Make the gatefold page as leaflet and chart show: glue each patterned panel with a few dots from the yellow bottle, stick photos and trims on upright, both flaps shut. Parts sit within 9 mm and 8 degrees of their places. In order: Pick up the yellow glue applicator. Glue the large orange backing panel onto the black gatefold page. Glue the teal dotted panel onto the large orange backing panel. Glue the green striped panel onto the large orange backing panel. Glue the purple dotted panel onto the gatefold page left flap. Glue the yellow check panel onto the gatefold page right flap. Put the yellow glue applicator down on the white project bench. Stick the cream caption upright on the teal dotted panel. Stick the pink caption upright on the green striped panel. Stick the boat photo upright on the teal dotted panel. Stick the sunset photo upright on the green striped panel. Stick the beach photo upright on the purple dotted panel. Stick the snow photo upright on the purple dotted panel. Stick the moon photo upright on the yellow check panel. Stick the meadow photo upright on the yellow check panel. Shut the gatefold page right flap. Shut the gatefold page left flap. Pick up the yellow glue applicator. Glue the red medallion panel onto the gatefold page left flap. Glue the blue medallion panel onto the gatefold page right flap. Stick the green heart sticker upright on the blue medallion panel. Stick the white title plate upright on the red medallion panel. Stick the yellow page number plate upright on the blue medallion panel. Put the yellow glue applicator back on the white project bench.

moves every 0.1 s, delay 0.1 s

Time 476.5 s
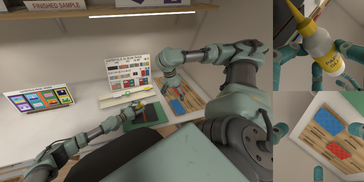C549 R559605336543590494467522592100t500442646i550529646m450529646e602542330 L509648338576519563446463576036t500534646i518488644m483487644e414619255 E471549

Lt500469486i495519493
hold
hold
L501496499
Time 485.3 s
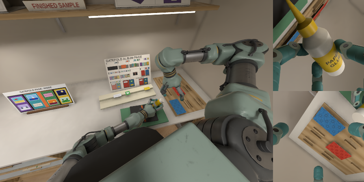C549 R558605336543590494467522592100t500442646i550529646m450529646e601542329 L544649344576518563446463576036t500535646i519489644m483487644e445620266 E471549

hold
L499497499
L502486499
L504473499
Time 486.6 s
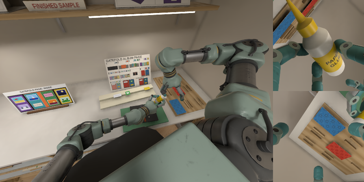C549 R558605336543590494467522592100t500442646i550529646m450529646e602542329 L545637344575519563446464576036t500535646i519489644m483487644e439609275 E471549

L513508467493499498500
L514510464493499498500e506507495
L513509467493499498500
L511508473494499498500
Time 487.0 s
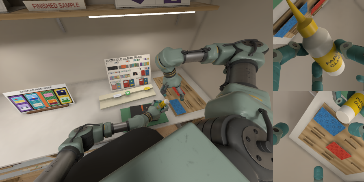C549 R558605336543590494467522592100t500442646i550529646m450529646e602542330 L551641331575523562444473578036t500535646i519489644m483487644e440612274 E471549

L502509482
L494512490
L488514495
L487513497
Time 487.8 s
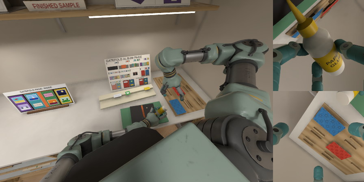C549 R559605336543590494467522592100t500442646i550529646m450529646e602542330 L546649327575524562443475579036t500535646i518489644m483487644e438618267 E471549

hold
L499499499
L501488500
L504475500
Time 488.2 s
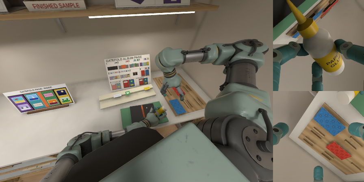C549 R558605336543590494467522592100t500442646i550529646m450529646e602542330 L546647327575524562443475578036t500535646i519489644m483487644e438618268 E471549

L505464499
L503464498e496473524
L500475498e497480517
Le499489509
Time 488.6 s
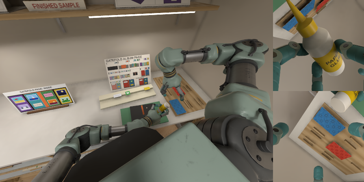C549 R558605336543590494467522592100t500442646i550529646m450529646e601542329 L548637327575524562443475578036t500535646i519489644m483487644e436609275 E471549

hold
L500498499
L500498499
L500498501
L500502512
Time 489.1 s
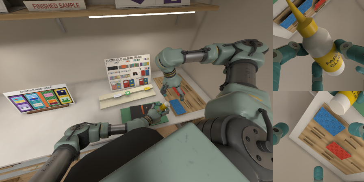C549 R558605336543590494467522592100t500442646i550529646m450529646e602542330 L548636327575524562443475579036t500535646i519489644m483487644e436609275 E471549

L501506525
L501509536
L501510539
L500510537
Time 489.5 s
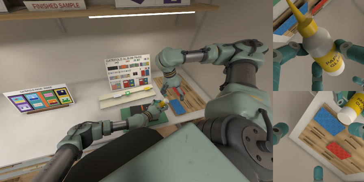C549 R558605336543590494467522592100t500442646i550529646m450529646e602542330 L548640339575524562443475579036t500535646i519489644m483487644e441609276 E471549

L500508530
L495510517
L490512505
L487514498
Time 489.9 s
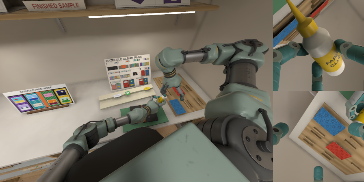C549 R558605336543590494467522592100t500442646i550529646m450529646e601542329 L546645347575524561443475579036t500535646i519489644m483487644e445611275 E471549

L487513497
L490511497
L492509497
L495505497
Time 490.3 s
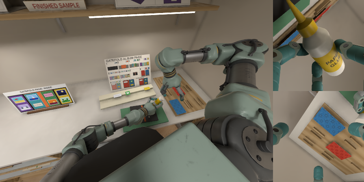C549 R558605336543590494467522592100t500442646i550529646m450529646e602542330 L544649347575524561444475579036t500535646i519489644m483487644e444615271 E471549

hold
hold
L498498499i495517494
L501486500
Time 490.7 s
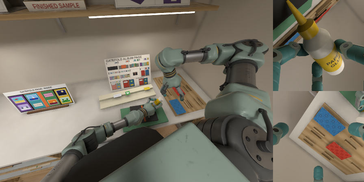C549 R558605336543590494467522592100t500442646i550529646m450529646e601542330 L543649347575524562444475579036t500535646i518489644m483487644e443615271 E471549

L504473500
L505464500
L503465498
L500476498
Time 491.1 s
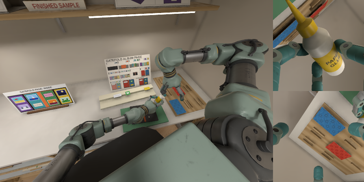C549 R558605336543590494467522592100t500442646i550529646m450529646e601542329 L544638347575524562443475579036t500534646i519489644m483487644e440607278 E471549

L500487498
hold
hold
hold
L504502486
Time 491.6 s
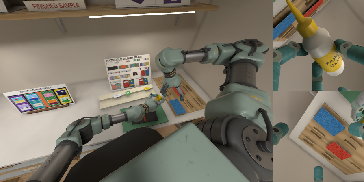C549 R558605336543590494467522592100t500442646i550529646m450529646e602542329 L544636347575524562443475579036t500534646i519489644m483487644e439604279 E471549

L509506473
L514510462e504515490
L515510460
L515509462
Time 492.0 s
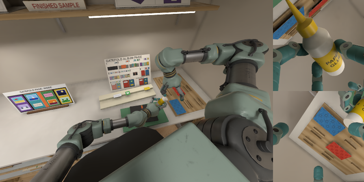C549 R558604336543590494467522592100t500442646i550529646m450529646e602542329 L548640336575524562443475579036t500534646i519489644m483487644e440609276 E471549

L511508468
L502510479
L493513489
L488515495
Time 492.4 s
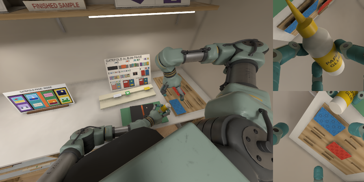C549 R558604336543590494467522592100t500442646i550529646m450529646e601542330 L550644328575524562443475579036t500534646i519489644m483487644e440615271 E471549

L487514497
L490511497
L492509497
L495505498
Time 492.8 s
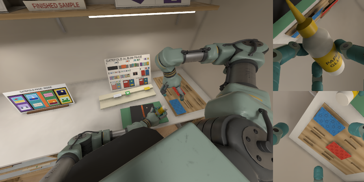C549 R558604336543590494467522592100t500442646i550529646m450529646e602542330 L547649327575524562443475579036t500535646i518489644m483487644e438618267 E471549

hold
hold
hold
L502496499
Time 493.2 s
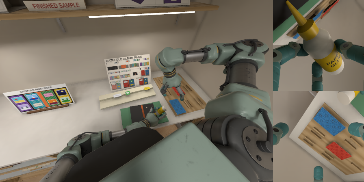C549 R558604336543590494467522592100t500442646i550529646m450529646e601542330 L546649327575524562444475579036t500535646i518489643m483487644e438618267 E471549

L505492502
L506487517
L504486534
L498489547
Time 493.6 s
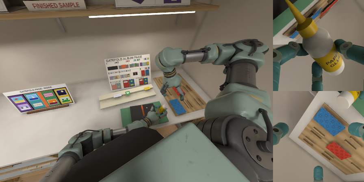C549 R558604336543590494467522592100t500442646i550529646m450529646e602542330 L548646333575524562443475579036t500534646i519489644m483487644e440615271 E471549

L494494548
L492498535
L494499518
L497500505
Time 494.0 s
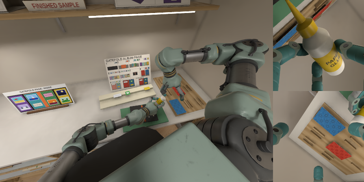C549 R558604336543590494467522592100t500442646i550529646m450529646e601542329 L546645347575524561444475579036t500535646i519489644m483487644e444612274 E471549

hold
L500498498
hold
hold
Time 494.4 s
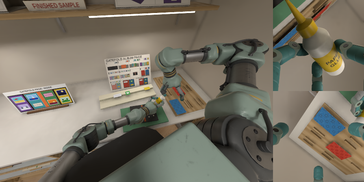C549 R558604336543590494467522592100t500442646i550529646m450529646e602542330 L546646347575524562443475579036t500534646i519489644m483487644e444612274 E471549

L496503498
L493507498
L490510497
L491508497
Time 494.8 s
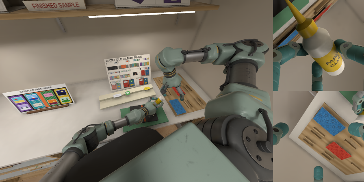C549 R558604336543590494467522592100t500442646i550529646m450529646e601542329 L543648347575524562443475579036t500535646i519489644m483487644e444614272 E471549

L494505497
hold
hold
hold
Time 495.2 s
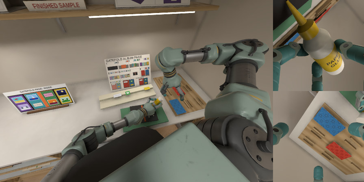C549 R558604336543590494467522592100t500442646i550529646m450529646e601542330 L543649347575524562444475579036t500535646i518489643m483487644e443615271 E471549

Li496517495m508522491
hold
hold
hold
L501496499
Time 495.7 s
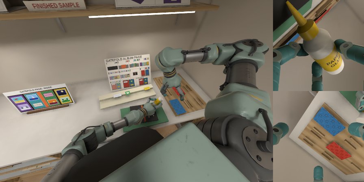C549 R558604336543590494467522592100t500442646i550529646m450529646e601542330 L543649347575524562444475579036t500535646i518489643m483487645e443615272 E471549

L502493497
L492490484
L478490469e463495497
L464492458e449498489
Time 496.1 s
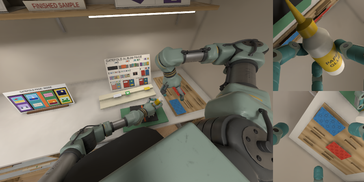C549 R558605336543590494467522592100t500442646i550529646m450529646e601542329 L540647342575524562443475579036t500535646i519488644m483487644e437613271 E471549

L458494455e447501482
L455500454
L456503456
L467507469t500470487m506521492
